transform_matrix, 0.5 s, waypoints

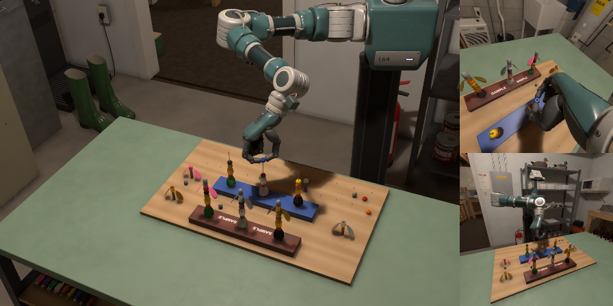R 568 -364 148, 31 15 -94, 25 -97 -7, 2, tips 18 33 106, 19 58 107, 6 44 68, -10 41 61, -21 41 55. Base. Camera 1659 -247 1054, -77 -14 -62, -13 99 -6
matrix: 0.916 0.251 0.314 0.568 0.214 -0.965 0.149 -0.364 0.340 -0.069 -0.938 0.148; gripper: 0.002; thumb: 0.018 0.033 0.106; index: 0.019 0.058 0.107; middle: 0.006 0.044 0.068; ring: -0.010 0.041 0.061; little: -0.021 0.041 0.055
base: 0.000 0.000 0.000

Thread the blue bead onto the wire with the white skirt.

matrix: 0.915 0.251 0.314 0.569 0.214 -0.965 0.149 -0.364 0.341 -0.069 -0.938 0.118; gripper: 0.000; thumb: 0.017 0.035 0.106; index: 0.019 0.055 0.106; middle: 0.006 0.044 0.069; little: -0.021 0.040 0.055
